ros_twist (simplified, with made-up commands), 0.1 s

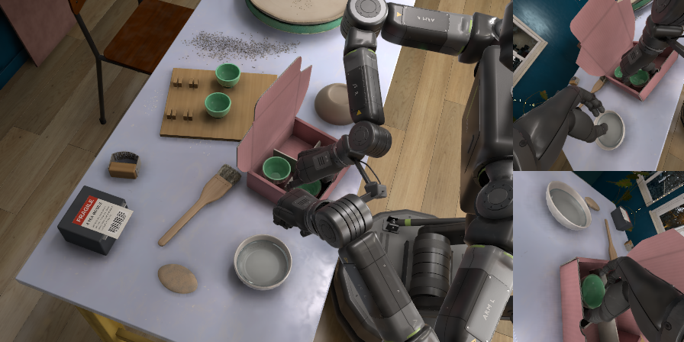R 424 101 60, 12 -23 -97, 88 48 0, 52, tips 14 1 124, 15 92 125, 6 43 74, -10 40 64, -21 39 58. L 424 288 192, 0 0 -100, -76 65 0, 20, tips 15 -29 125, 24 -64 125, 7 -64 126, -10 -40 66, -21 -39 59. Base. Camera 425 784 1114, 10 -54 -83, -97 -24 4

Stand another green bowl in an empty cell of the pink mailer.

right_twist: {linear: {x: -0.012, y: -0.072, z: 0.104}, angular: {x: -0.01, y: 0.01, z: 0.08}}
right_gripper: {position: 0.057}
right_thumb: {thumb_x: 0.000, thumb_y: -0.030, thumb_z: 0.000}
right_index: {index_x: 0.000, index_y: 0.030, index_z: 0.000}
right_middle: {middle_x: 0.000, middle_y: 0.000, middle_z: 0.000}
right_ring: {ring_x: 0.000, ring_y: 0.000, ring_z: 0.000}
right_little: {little_x: 0.000, little_y: 0.000, little_z: 0.000}
left_twist: {linear: {x: -0.001, y: 0.004, z: -0.001}, angular: {x: 0.00, y: 0.00, z: 0.00}}
left_gripper: {position: 0.020}
left_thumb: {thumb_x: 0.000, thumb_y: 0.000, thumb_z: 0.000}
left_index: {index_x: 0.000, index_y: 0.000, index_z: 0.000}
left_middle: {middle_x: 0.000, middle_y: 0.000, middle_z: 0.000}
left_ring: {ring_x: 0.000, ring_y: 0.000, ring_z: 0.000}
left_little: {little_x: 0.000, little_y: 0.000, little_z: 0.000}
cmd_vel: {linear: {x: 0.000, y: 0.000}, angular: {z: 0.00}}
